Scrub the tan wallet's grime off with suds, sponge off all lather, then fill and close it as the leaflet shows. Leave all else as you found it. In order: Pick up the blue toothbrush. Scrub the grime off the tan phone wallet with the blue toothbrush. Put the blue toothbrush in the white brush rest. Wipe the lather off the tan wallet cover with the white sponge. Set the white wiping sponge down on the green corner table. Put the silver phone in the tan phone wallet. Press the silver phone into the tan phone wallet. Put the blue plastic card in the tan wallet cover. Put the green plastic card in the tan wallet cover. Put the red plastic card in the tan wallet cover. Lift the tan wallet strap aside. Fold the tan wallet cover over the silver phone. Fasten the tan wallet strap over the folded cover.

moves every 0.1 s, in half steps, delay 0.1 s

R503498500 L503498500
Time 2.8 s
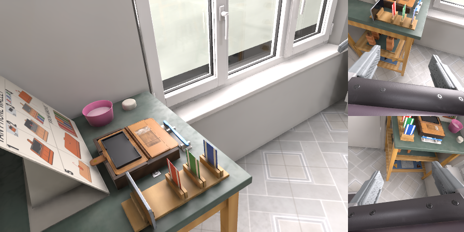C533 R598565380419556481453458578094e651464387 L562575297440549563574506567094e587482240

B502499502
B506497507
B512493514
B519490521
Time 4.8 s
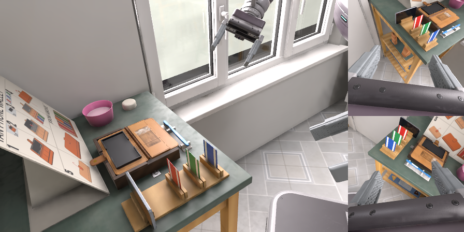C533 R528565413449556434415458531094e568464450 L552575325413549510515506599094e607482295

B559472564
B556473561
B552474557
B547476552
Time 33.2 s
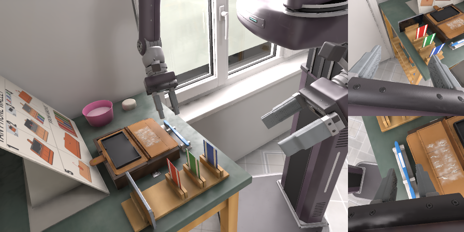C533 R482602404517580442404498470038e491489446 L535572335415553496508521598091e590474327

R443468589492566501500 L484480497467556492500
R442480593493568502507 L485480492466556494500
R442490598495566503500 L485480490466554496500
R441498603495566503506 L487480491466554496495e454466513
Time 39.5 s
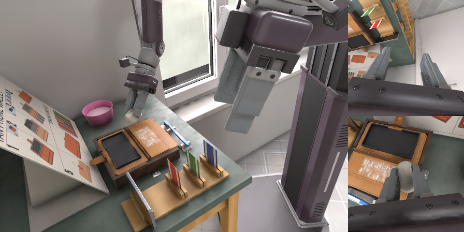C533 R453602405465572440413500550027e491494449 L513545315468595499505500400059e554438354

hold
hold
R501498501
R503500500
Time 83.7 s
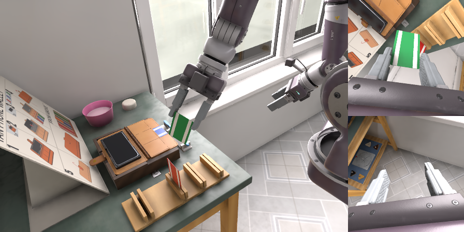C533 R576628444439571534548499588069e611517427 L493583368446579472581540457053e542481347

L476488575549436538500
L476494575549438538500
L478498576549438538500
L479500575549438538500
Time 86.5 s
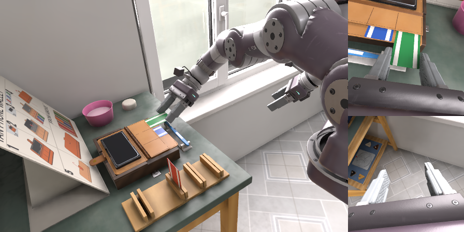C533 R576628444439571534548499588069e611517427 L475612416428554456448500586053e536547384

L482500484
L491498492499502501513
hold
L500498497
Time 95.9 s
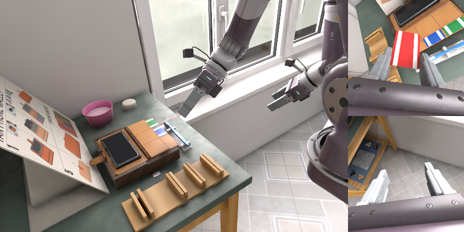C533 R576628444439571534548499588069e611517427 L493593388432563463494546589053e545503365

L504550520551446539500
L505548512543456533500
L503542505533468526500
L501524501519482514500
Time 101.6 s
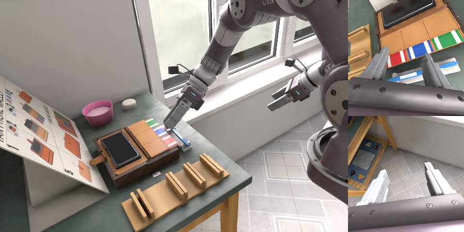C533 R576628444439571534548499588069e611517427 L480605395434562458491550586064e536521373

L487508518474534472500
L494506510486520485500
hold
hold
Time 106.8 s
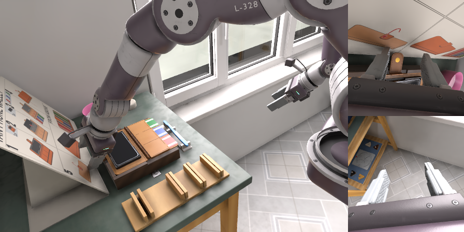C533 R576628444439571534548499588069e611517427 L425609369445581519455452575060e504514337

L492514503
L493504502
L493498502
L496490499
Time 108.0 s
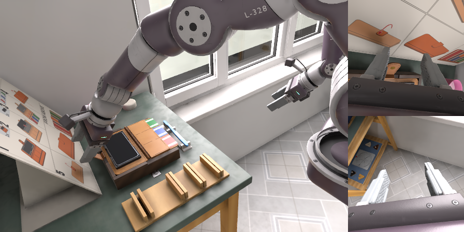C533 R576628444439571534548499588069e611517427 L423602370436577503454458578060e509519340

L528494517497498503500
L528504517
L521510516
L515506510496504496485
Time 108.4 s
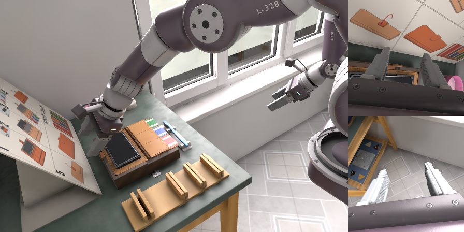C533 R576628444439571534548499588069e611517427 L427600373434575499454460579060e514519341

L513498506485514492500
L513494503477520490484
L520496502474522487500
L523502501474522487485
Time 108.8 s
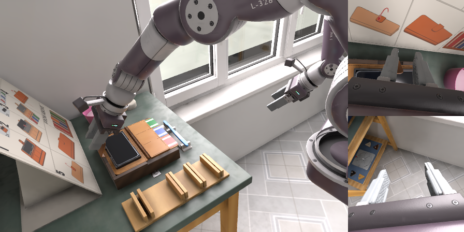C533 R576628444439571534548499588069e611517427 L430600374439579496461474588030e513517344

L523504501474522487500
L521504503475524486485
L521504503476524484500
L518512497481518488500
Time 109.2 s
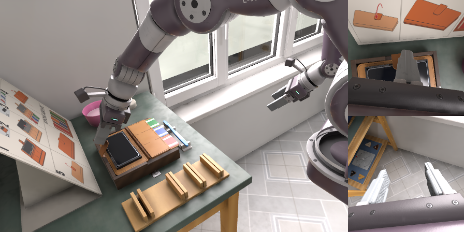C533 R576628444439571534548499588069e611517427 L435602375446584490476495597000e512514347

L510516498
L504522498
L501522499
L499522499
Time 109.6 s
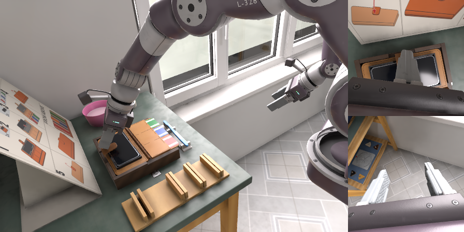C533 R576628444439571534548499588069e611517427 L436605375448585488481502598000e511515349

L497530497
L494532495
hold
hold
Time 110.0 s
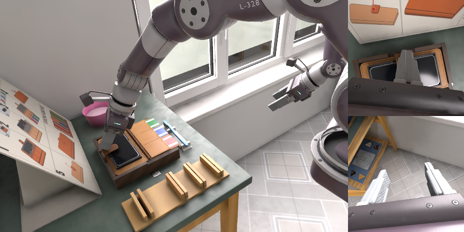C533 R577627444438571534548499588069e611517427 L436606375447584489481501598000e510517349

L497506497
L503482500496504496510
L510474504481524494508
L519476506467544492500
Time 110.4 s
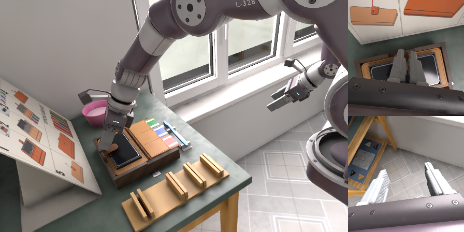C533 R576628444439572534548499588069e611517427 L436604375449585487485505599010e511515349

L524486506458554487506
L523496507455556484512
L520502507456558483500
L519502506455558482507
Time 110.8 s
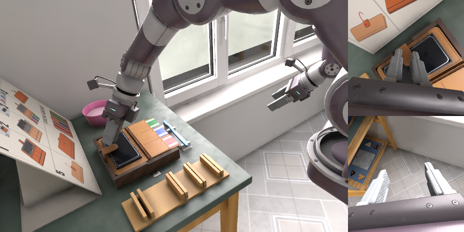C533 R576628444439571534548499588069e611517427 L441602377452585481526535590018e511512352

L519502506456558480500
L520506504459556480503
L517508505466546481500
L513510503475534486500
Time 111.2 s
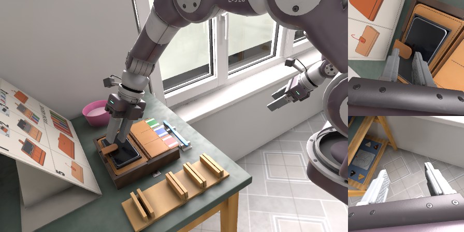C533 R576628444439571534548499588069e611517427 L445604379455585473565552556028e511512357

L507508501487518494500
hold
L501498499500500500500
hold
hold
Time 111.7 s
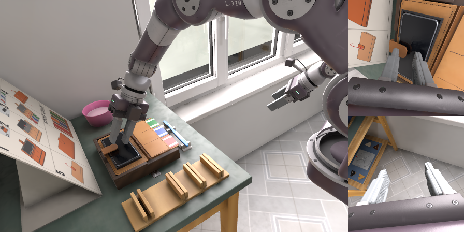C533 R576628444439571534548499588069e611517427 L446605379456585471573553543028e511513359

L494504492
L487510488
L485508487
L488502489
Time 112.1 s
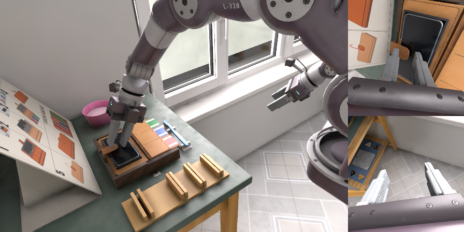C533 R576628444439571534548499588069e611517427 L444607378456585471573553543028e510514358

L488498492
L490496494
L493492493
L491486492500500503500
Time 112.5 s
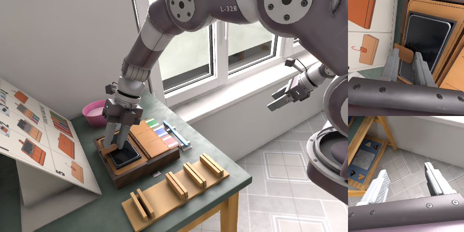C533 R576628444439571534548499588069e611517427 L442607376456585471573552543029e508515357

L485478490
L478472486
L471472482499500504500
L468476479496500507500
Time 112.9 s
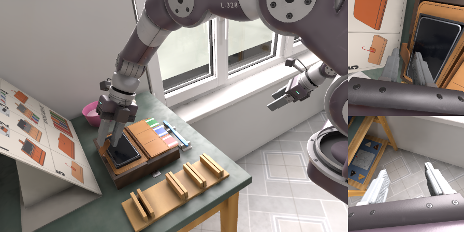C533 R576628444439571534548499588069e611517427 L438602374455585471573553543028e507513356

L468482479494500510500
L468492479492500512500
L469506478492500512500
L470516479494500513500
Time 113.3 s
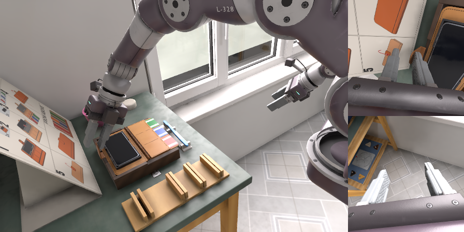C533 R576628444439571534548499588069e611517427 L431600370450580467569560541028e505514354

L476524482494502513500
L482530487495502509500
L493526493498500506500
L500520497
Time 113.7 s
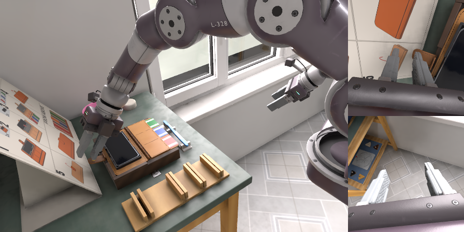C533 R576628444439571534548499588069e611517427 L425606366444575464565566538028e503521354

hold
hold
L501498499
L501498499
L501496499
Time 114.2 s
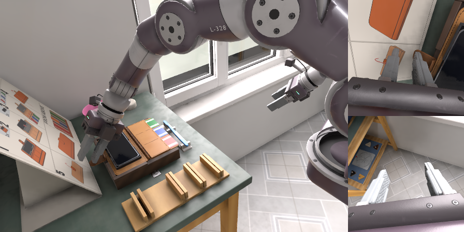C533 R576628444439571534548499588069e611517427 L425608366443574464564567538028e502523355

L506484502
L515468508500500500506
L539450519
L563440532499498499508
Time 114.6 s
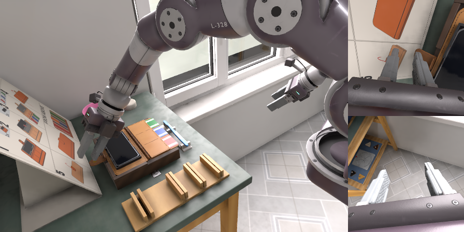C533 R576628444439571534548499588069e611517427 L426605367443574464564567538034e504521355

L582448540
L593464545497498500508
L598480546496498502500
L599492548497498503508
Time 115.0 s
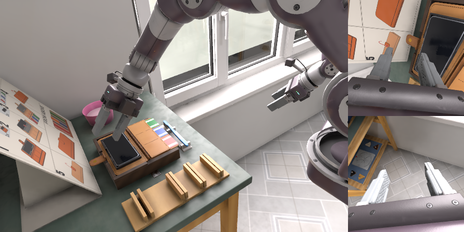C533 R576628444439571534548499588069e611517427 L443595376443574463563568537050e514510359

L596500548497500503500
L598506546496500504508
L595518547496500507500
L589532544496502507504
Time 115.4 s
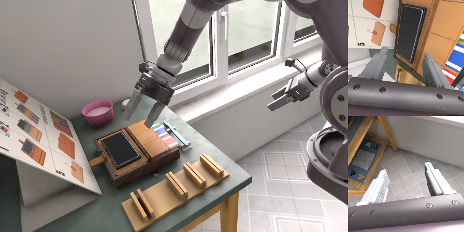C533 R576628444439571534548499588069e611517427 L463594386441571461561571536066e526508365

L567542533
L544544517497500503500
L519528506
L506510500
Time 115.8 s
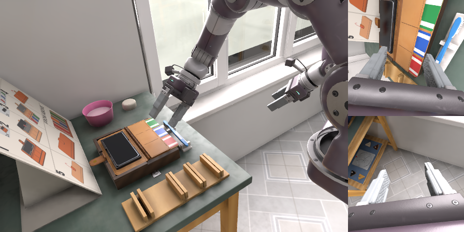C533 R576628444439571534548499588069e611517427 L478602394437567460558574533070e534515373

hold
hold
L488510492
L475522486501498501500
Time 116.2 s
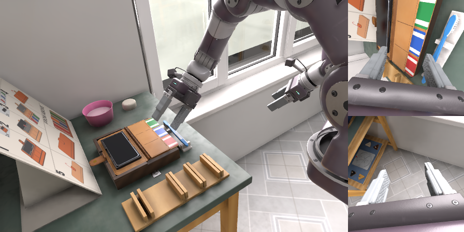C533 R576628444439571534548499588069e611517427 L478604394437567460558574533070e534516373

L474522485
L481516488
L488510489
L492504491
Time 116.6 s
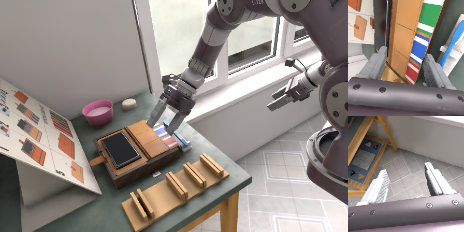C533 R576628444439571534548499588069e611517427 L473608392437567460557575534070e530519373

L497496495
L499488499
L499476499
L499466499
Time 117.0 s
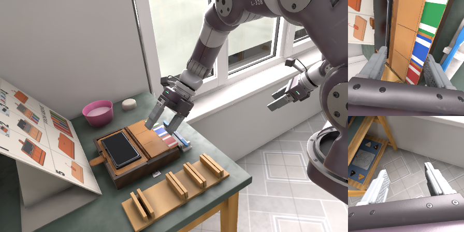C533 R576628444439571534548499588069e611517427 L472608391437567460557574534070e530519373

L496454496
L493452493
L494468495
hold
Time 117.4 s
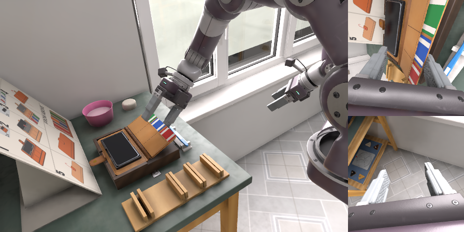C533 R576628444439571534548499588069e611517427 L471600391437567460557574534070e530513370

hold
hold
hold
L493474486513492509500
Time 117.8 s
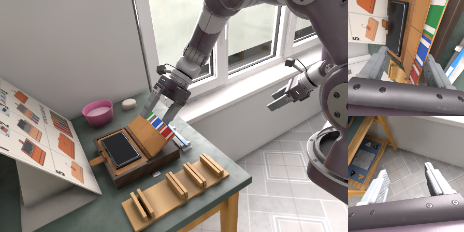C533 R576628444439571534548499588069e611517427 L471598391437567460557575534070e530512370

L484454475528482517500
L481458476531482514500
L481474483526486507500
L479482487523488504500
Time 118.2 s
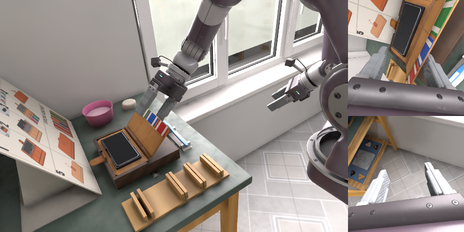C533 R576628444439571534548499588069e611517427 L469592387435567465547572551070e531505364

L481484488523490504500
L481488486524490503500
L479492484527488500500
L478494483527488497500
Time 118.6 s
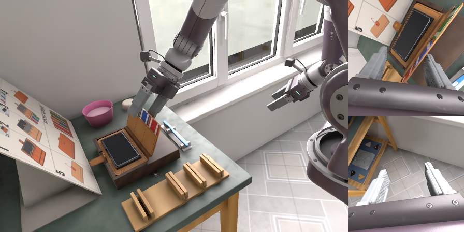C533 R576628444439571534548499588069e611517427 L464589384436571472540563567070e529501359

L475494483528490495500
L463496478528498490500
L454502470527506484500
L460518473530510481500
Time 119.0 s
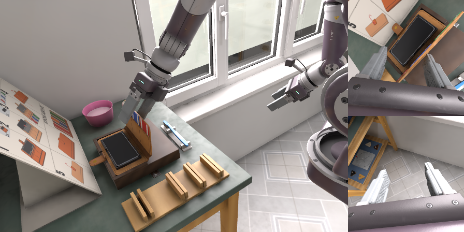C533 R576628444439571534548499588069e611517427 L458588381441579484538545580070e526497351

L470534479530510481500
L475534480530508481500e458504469
L472528480530506484500
L472526480525506493500
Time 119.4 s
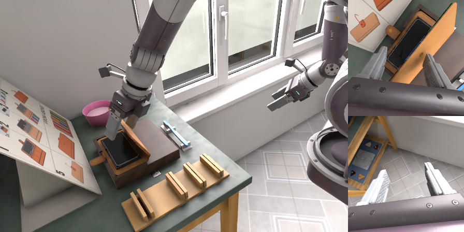C533 R576628444439571534548499588069e611517427 L450595376453588506549520585070e518496343

L476528482518504500500
L487516488511502502500
L496502496506502502500
L503492500
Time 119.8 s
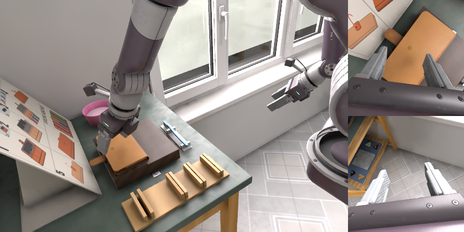C533 R576628444439571534548499588069e611517427 L445600372456587520551506586070e509496339

L503488500501498501497
L491484498510478498497e499494499
L480484493521456494500e494496498
L474492490529444491500
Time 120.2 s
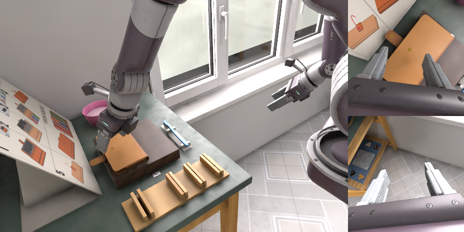C533 R576628444439571534548499588069e611517427 L444598372454586521546503589067e509495339

L474502490534440492497
L474506490534438492500
L475506489535438494497
L475506489535438494500
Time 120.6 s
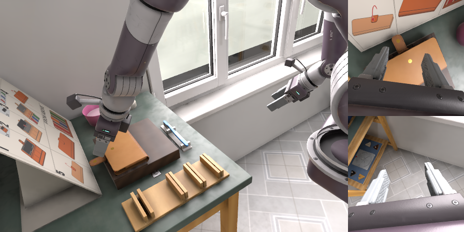C533 R576628444439571534548499588069e611517427 L438599370450585520503479598064e509499338

Re499500501 L477506490535440494500e505536494
L478504491531450495500
L483504493524462497500
L491500495513478498500
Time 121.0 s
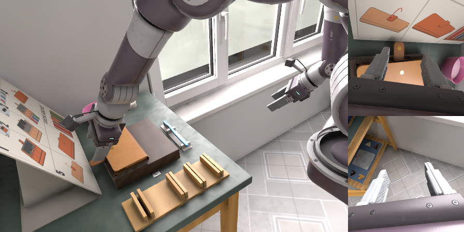C533 R576628444439571534548499588069e611517427 L433601368446582519462456581061e510506336

hold
hold
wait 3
L503496500
hold
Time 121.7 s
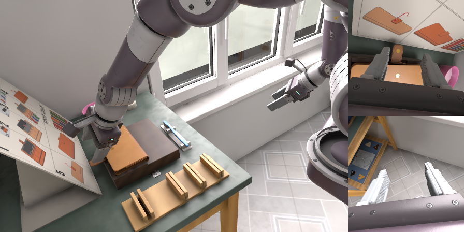C533 R576628444439571534548499588069e611517427 L431601368445582518454452575061e510508335

L503498500
hold
hold
L492526506501502501500
L481550513
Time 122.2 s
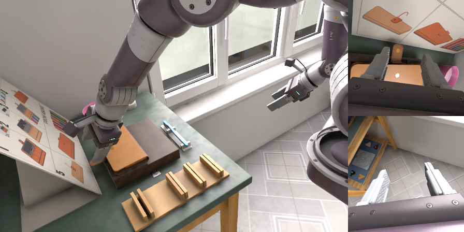C533 R576628444439571534548499588069e611517427 L432601368445582518454452575061e510508335

L478552510501502501500
L481538507
L489516504
L496498502
